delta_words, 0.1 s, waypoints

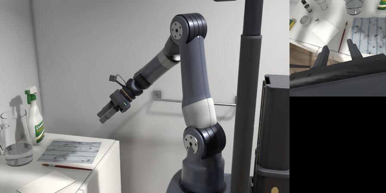R -175 543 1362, -75 63 -20, -27 -1 96, 49. Camera 1554, 0 32 95, 100 1 0

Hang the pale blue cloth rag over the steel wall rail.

R left 15 down 33 away 11 cw 4 tipright 3 close 6
